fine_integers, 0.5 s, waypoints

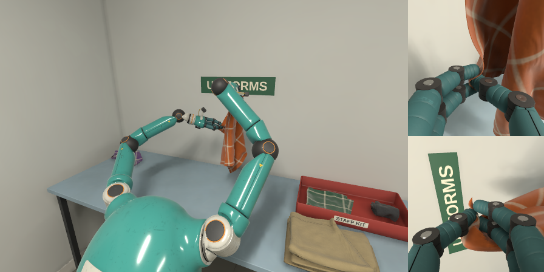R 619 -91 567, 95 1 -30, -30 1 -95, 0, tips 0 -7 147, 12 5 148, -12 4 148. L 665 34 389, 52 -79 -31, -85 -48 -20, 0, tips 0 1 145, 12 -4 147, -12 -2 147. Base. Camera -417 -470 735, 83 46 -32, 48 -88 -3
61927,-9117,56694,-14293,14257,-10351,0,0,-725,14662,1152,498,14759,-1151,427,14808,66525,3367,38858,18459,-12657,15040,0,0,76,14473,1151,-391,14669,-1152,-238,14702,0,0,0

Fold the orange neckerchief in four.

61979,-9562,54193,-15089,14890,-9641,14,0,937,13873,1151,-795,14153,-1151,-1035,14130,65604,6902,40307,20959,-14817,15640,0,0,-1609,13486,1152,963,13954,-1151,1236,13975,6,16,1
